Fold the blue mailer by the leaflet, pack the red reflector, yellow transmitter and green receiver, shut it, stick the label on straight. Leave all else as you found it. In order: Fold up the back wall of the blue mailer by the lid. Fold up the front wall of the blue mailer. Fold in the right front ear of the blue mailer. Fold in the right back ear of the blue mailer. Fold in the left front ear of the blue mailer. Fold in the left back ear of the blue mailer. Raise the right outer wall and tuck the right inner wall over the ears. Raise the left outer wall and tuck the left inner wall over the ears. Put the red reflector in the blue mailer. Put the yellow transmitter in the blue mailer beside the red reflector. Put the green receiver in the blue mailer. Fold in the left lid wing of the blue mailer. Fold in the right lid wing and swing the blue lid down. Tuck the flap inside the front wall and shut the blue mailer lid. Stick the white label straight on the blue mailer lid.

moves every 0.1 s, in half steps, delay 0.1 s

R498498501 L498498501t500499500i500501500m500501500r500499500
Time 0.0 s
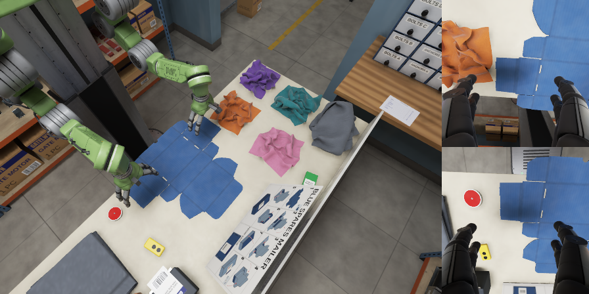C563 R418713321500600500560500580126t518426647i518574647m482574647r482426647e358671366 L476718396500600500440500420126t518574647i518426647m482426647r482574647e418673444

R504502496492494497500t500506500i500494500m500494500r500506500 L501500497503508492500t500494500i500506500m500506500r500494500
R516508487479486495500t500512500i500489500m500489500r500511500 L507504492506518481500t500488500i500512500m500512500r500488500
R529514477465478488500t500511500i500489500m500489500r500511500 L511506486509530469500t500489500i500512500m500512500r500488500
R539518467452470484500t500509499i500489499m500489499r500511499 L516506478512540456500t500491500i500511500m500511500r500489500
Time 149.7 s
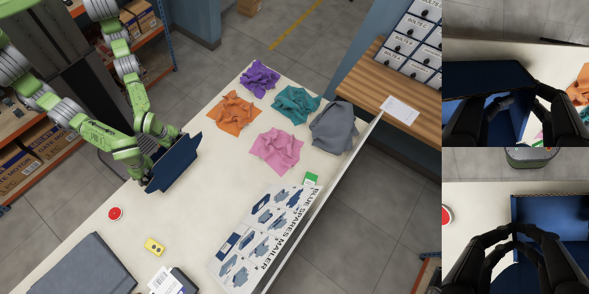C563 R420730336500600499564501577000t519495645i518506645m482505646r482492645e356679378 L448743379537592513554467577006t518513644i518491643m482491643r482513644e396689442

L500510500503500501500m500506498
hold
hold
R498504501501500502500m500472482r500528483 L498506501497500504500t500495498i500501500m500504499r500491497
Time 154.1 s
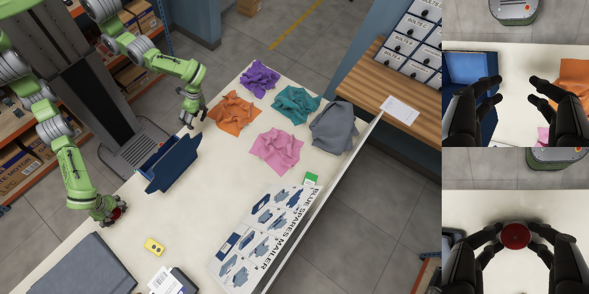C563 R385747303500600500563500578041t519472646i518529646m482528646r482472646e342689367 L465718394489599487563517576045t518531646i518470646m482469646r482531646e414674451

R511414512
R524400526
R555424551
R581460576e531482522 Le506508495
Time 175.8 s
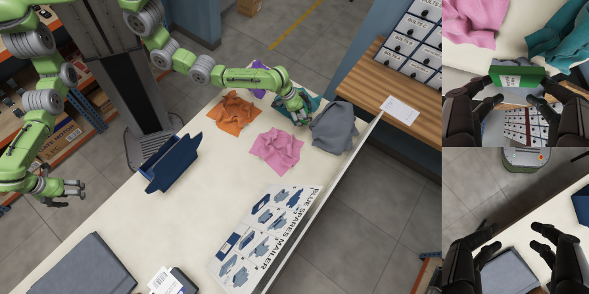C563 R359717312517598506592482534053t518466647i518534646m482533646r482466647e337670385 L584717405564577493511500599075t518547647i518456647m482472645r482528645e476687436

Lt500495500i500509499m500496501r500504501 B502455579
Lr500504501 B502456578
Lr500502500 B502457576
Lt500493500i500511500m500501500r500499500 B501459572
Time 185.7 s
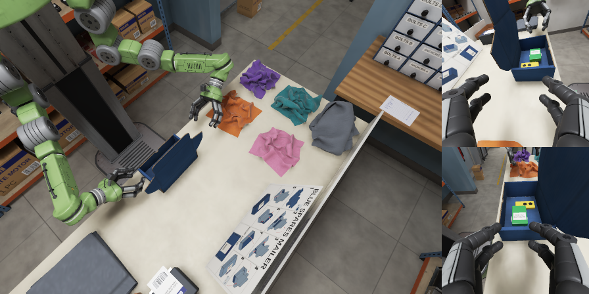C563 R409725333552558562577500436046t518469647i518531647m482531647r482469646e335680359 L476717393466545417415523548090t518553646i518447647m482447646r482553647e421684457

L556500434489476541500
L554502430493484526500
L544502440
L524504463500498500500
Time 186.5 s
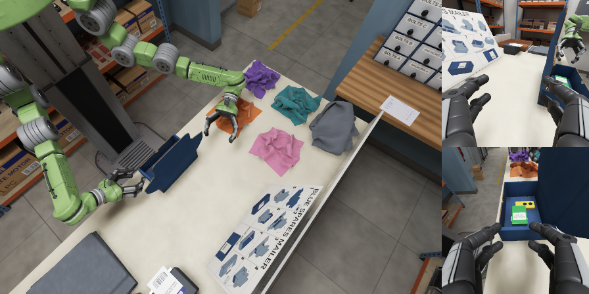C563 R409725333552558562577500436046t518469647i518531647m482531647r482469646e335679359 L491717375470527409405497531090t518553646i518447647m482447646r482553647e437683450

hold
L497498499
L496498497
hold
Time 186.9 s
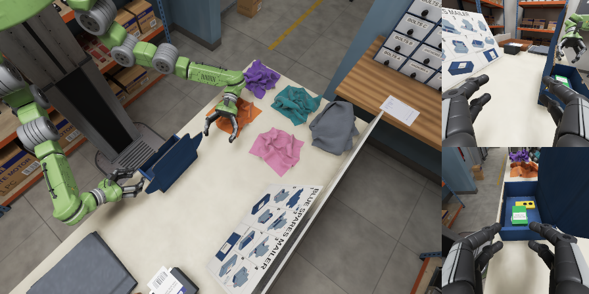C563 R409725333552558562577500436046t518469647i518531647m482531647r482469646e335679359 L491717375470527409405497530090t518553646i518447647m482447646r482553647e436684450

hold
R510508515493500504500t500501500i500498500m500498500r500501500 L496498502t500499500i500501500m500502500r500499500
R521520528488500508500t500503500i500496499m500496499r500503500 Lt500493500i500506500m500507500r500493500
R514532524492500506500t500507498i500489497m500490497r500510498 L496498502t500488500i500512500m500513500r500488500
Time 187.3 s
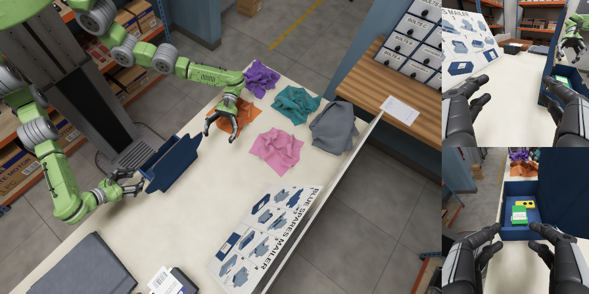C563 R410726334551560561577500436046t518469647i518531647m482531647r482469646e335680360 L491717375470527409405497530090t518553646i518447647m482448646r482553647e436684450

R506540513497500504500t500501500i500499500m500499500r500501500 Lt500489500i500512500m500513500r500488500
R500538504m500502501 Lt500493500i500512500m500513500r500488500
R497528499 Lt500496500i500512500m500511500r500488500
R496520500i500505501 Lt500496500i500505500m500505500r500495500
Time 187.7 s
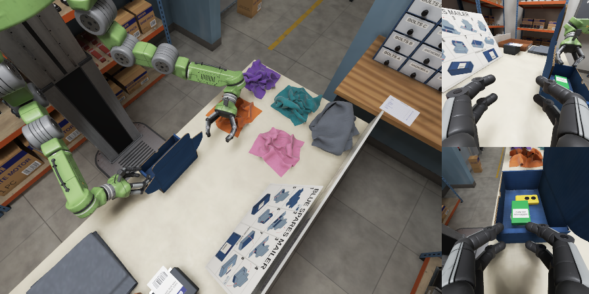C563 R413733337549564559577500436036t518473646i518524645m482527646r482473646e336683362 L491717375470527408405497530066t518541647i518459647m482461646r482540647e436684450

R495520503t500498501i500507502 L499500498t500496500i500505500m500504500r500495500
Ri500507502 Lt500495500i500504500r500497500
R496518500500500504500i500508503 Lt500495500
Rt499497501i500509503 Lt500495500i500502500
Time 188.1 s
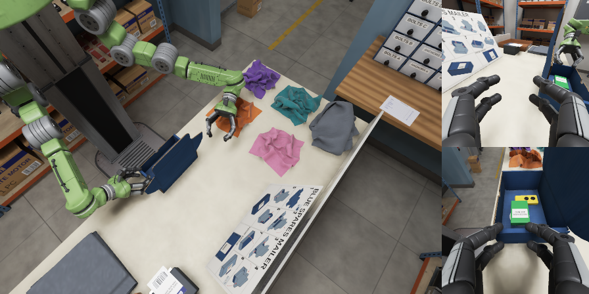C563 R413734337550563559577499436036t519472646i518524645m482528647r482471646e336684362 L491717375470527408405497530054t518536647i518467647m482468646r482533647e436684450

Ri500511503 Lt500498499i500504499m500504499r500496499
R495518503i500512503 Lt500494499i500511498m500511498r500489498
Ri500513503 L498498496t500499500i500499500m500500501r500501500
Ri500514503 Li500497501m500497501r500503501
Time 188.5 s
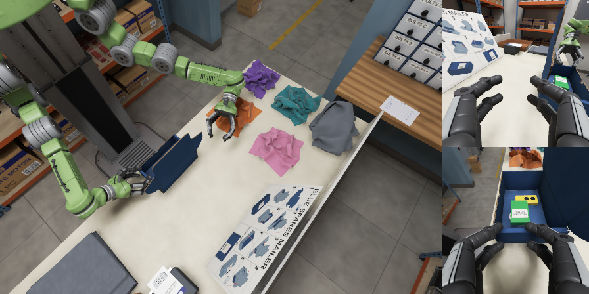C563 R413734337550563559577498436036t519472646i518524645m482528647r482471646e336684361 L491717375470527408405497530043t518531646i518472646m482472646r482528646e436684450

Rt499497501i500515503
Ri500516503
Rt499496501i500517503 Li500499500
R494518501499500503500i500518503 L493500490500502500500
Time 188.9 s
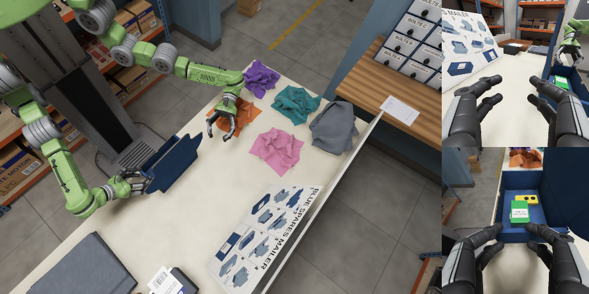C563 R413734337550563559577499436036t519472647i518524645m482528647r482471646e336684362 L491717375470527408405497530045t518531646i518469647m482469647r482530647e436684450

R494520501498500501500i500519503 L480502474500506500500
R496522502t499495501i500518503 L463504467500514500500
Rt498495501 L445504472500522500500
L432500485500528500500
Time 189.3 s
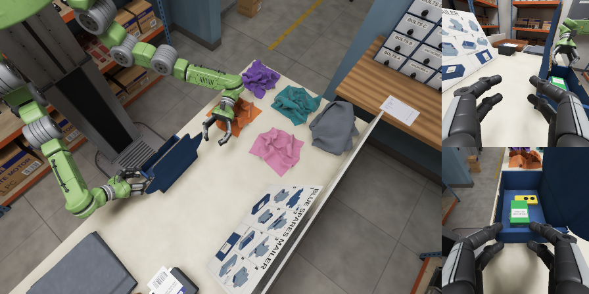C563 R413734337551563559577497436044t519471646i518531647m482528647r482471646e336684362 L485718370463527411407497538046t518531646i518469647m482469647r482530647e436684447

Ri500512502e496514506 L427496501500532500500e483530493
L427490501498532501500e482528491
Ri500508501 L428486482498530501500r500503500
R496518504497500504500t498496501i500505500 L439482468500522500500
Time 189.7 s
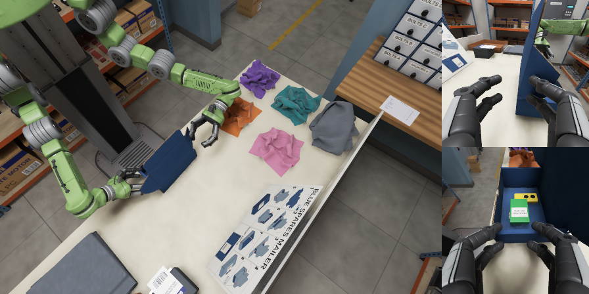C563 R412735337550563559577498436052t518470647i518538649m482528647r482472646e336684362 L469716370444526421418498557044t518529646i518469647m482469647r482529647e433687445

Rt500503499i500495498m500496499r500504500 L454482463500512500500t500503501r500503500
Rt500508498i500484496m500489497r500511498 L477490480t500504502r500501500
Rt500513497i500476494m500482495r500517496 L507500514t500505502
Rt500513497i500478495m500484495r500517496 L529510553502500499500
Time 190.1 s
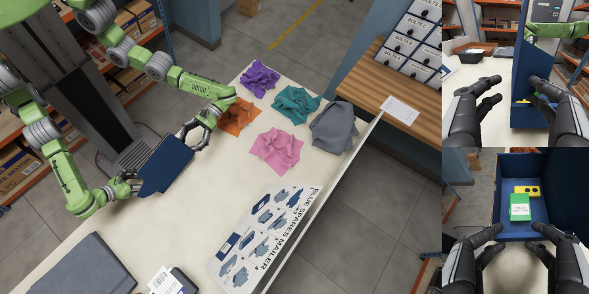C563 R412736337549564558577498437042t518474646i518532646m482522645r482475645e336684362 L461714365438526426423498564045t519530647i518469647m482469647r482531646e430686441

Rt500506499i500488498m500495499r500508499 L535516583506500495500
Rt500499500i500497500m500505501r500498501 L508524592513500487500e486492538
Rt500495501i500502501m500510503r500492503e500512500 L460534585522500478500t500499500e434510542
Rt500494501i500504501m500511503r500490503 L427540555529500470500t500499499
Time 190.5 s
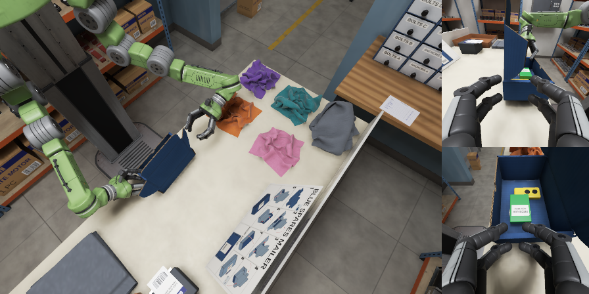C563 R413736337549565558577498436023t519480644i518519644m482514643r482486642e336684362 L465718382440535428423498564048t519533647i518469647m482469647r482531646e431684447

Ri500506502m500510503r500490504 L417546504537502466500
Rt500495502i500506502m500509503r500490504 L433546473532502470500t500499499
Rm500507502 L465550480519502484500
Rt499496501m500506501r500492502 L489548492505500493500
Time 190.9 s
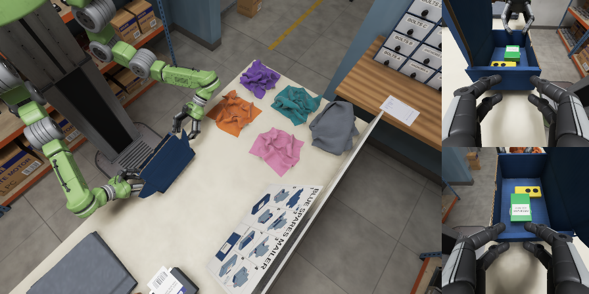C563 R412736337550565558577498436031t519476646i518523646m482522645r482481644e336686363 L450729383451563440423501564046t519531646i518469647m482469647r482531646e411691451

Ri500504501r500492502 L496540497
Rt499497500m500506502 L495530498499502498500
L493516495
Ri500505500 Lt500500501
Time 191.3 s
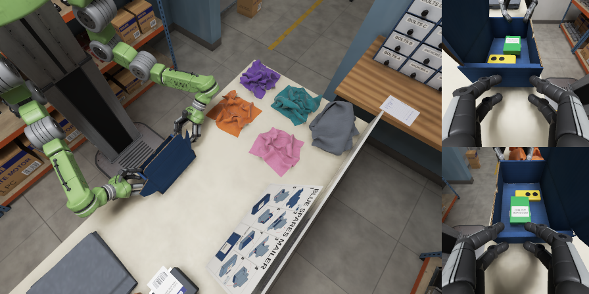C563 R412736337549566557577498436033t519474646i518523646m482522644r482480644e336686363 L451736384453564440423503563046t519531646i518469646m482469647r482531646e410694451

hold
Rm500506502
R500504504502500499500r500492502 L496502497t500502500i500498501m500499500r500501500
R503502505498500501500t499496501i500506501m500507503r500491503 L501500502500500500500t500503500
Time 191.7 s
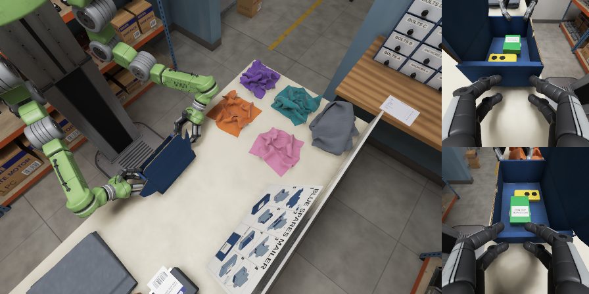C563 R412736337549566557577498436033t519474646i518523646m482522644r482480644e336686363 L451737384453564440423503564045t519530647i518470646m482469647r482531646e410694451

R504498504496500504500t499495501i500507501m500509503r500490503 L502496504496500502500i500497501
R504498504494500505500i500508501r500490503 L499494503490500507500t500501500i500497501
R505496506496500504500t499495500i500507501m500511502r500489502e503504505 L499492503486500512500
R503488505i500506501m500511502r500490502e501506502 L497490504481500516500t500499500
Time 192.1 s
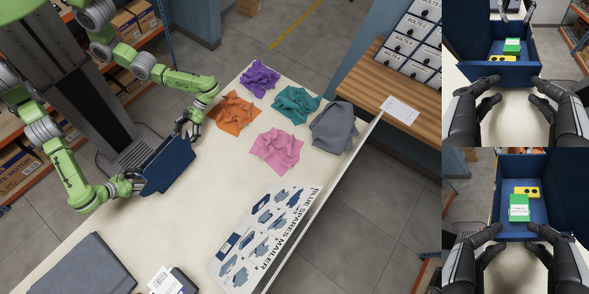C563 R413736337547571553577498436041t519471647i518528646m482524646r482475646e336685364 L451736384450560437423503563049t519533647i518468647m482468647r482532646e410694451

R497474499t499497500i500504500m500510501r500491501e499506498 L495488503478500518500e510500502
R487452488502502495500i500501500m500508501e496502496 L492488502478502518500
R470446468510510488500t500501500i500499500m500504500r500497500 L490488498481502516500
R449460438521520478500m500499500r500501500 L486488489489500510500i500501500
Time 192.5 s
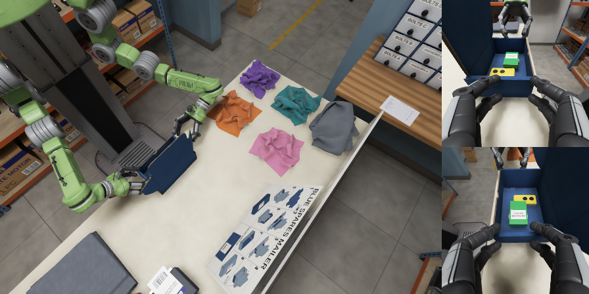C563 R412729335549569553576497435049t518468647i518533647m482535647r482465647e335686364 L450733384443542429423502563049t519532647i518467647m482468647r482532646e413695452

R443472417528528470500m500496500r500503500 L485490488496500504500
R456474408529530465500r500504500 L489494492i500501499
R489472411528530466500
R536470419525526470500
